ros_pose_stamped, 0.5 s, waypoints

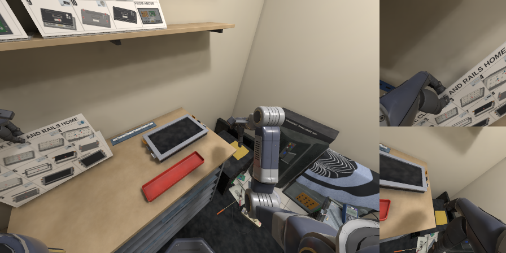R 538 -244 207, 0 0 -100, 100 0 0, 96, tips 15 -12 123, 21 106 124, 4 106 125, -13 107 122, -28 104 102. L 459 638 298, 15 10 -98, -80 -57 -18, 0, tips 19 -39 123, 23 -51 125, 8 -51 125, -10 -43 56, -22 -42 51. Base. Camera 117 -1 664, 73 -3 -68, -3 -100 0
right_pose: {position: {x: 0.5377, y: -0.2442, z: 0.2074}, orientation: {x: 0.707, y: 0.707, z: -0.001, w: 0.000}}
right_gripper: {position: 0.0960}
right_thumb: {thumb_x: 0.0150, thumb_y: -0.0120, thumb_z: 0.1231}
right_index: {index_x: 0.0211, index_y: 0.1056, index_z: 0.1242}
right_middle: {middle_x: 0.0040, middle_y: 0.1063, middle_z: 0.1253}
right_ring: {ring_x: -0.0125, ring_y: 0.1067, ring_z: 0.1216}
right_little: {little_x: -0.0281, little_y: 0.1044, little_z: 0.1022}
left_pose: {position: {x: 0.4589, y: 0.6379, z: 0.2983}, orientation: {x: -0.884, y: 0.458, z: -0.042, w: 0.079}}
left_gripper: {position: 0.0000}
left_thumb: {thumb_x: 0.0186, thumb_y: -0.0390, thumb_z: 0.1235}
left_index: {index_x: 0.0229, index_y: -0.0511, index_z: 0.1255}
left_middle: {middle_x: 0.0082, middle_y: -0.0510, middle_z: 0.1254}
left_ring: {ring_x: -0.0102, ring_y: -0.0430, ring_z: 0.0558}
left_little: {little_x: -0.0221, little_y: -0.0421, little_z: 0.0507}
base: {forward: 0.0000, left: 0.0000, turn_left: 0.000}

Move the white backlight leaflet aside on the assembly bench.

right_pose: {position: {x: 0.5374, y: -0.2446, z: 0.2076}, orientation: {x: 0.707, y: 0.707, z: 0.001, w: 0.001}}
left_pose: {position: {x: 0.4589, y: 0.6379, z: 0.2863}, orientation: {x: -0.883, y: 0.460, z: -0.043, w: 0.080}}
left_thumb: {thumb_x: 0.0206, thumb_y: -0.0460, thumb_z: 0.1215}
left_index: {index_x: 0.0220, index_y: -0.0452, index_z: 0.1235}
left_middle: {middle_x: 0.0071, middle_y: -0.0489, middle_z: 0.1244}
left_ring: {ring_x: -0.0106, ring_y: -0.0425, ring_z: 0.0556}
left_little: {little_x: -0.0217, little_y: -0.0421, little_z: 0.0506}
base: {forward: -0.0004, left: -0.0005, turn_left: 0.000}
